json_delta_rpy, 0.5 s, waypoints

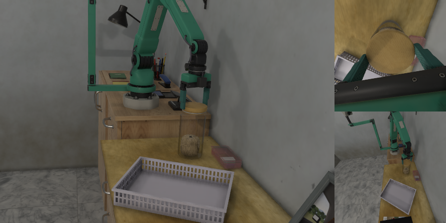R 383 137 949, 0 0 -100, -33 94 0, 97. Camera 1659 -310 1314, -93 25 -28, 24 97 6

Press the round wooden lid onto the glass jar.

{"arm": {"position": {"x": 0.0, "y": -2.6, "z": -26.5}, "grip": 0.72}}
